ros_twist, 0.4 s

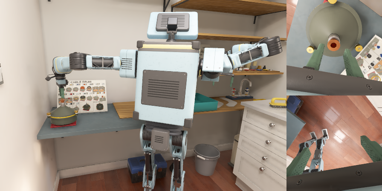R 326 -348 1117, 0 0 -100, 0 -100 0, 110. L -91 761 1015, 0 0 -100, 61 79 0, 43. Base. Camera -1109 -191 1359, 92 30 -25, 31 -95 3

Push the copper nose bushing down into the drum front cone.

right_twist: {linear: {x: 0.000, y: 0.000, z: 0.000}, angular: {x: 0.00, y: 0.00, z: 0.00}}
right_gripper: {position: 0.110}
left_twist: {linear: {x: 0.000, y: 0.000, z: 0.006}, angular: {x: 0.00, y: 0.00, z: 0.00}}
left_gripper: {position: 0.043}
cmd_vel: {linear: {x: 0.000, y: 0.000}, angular: {z: 0.000}}
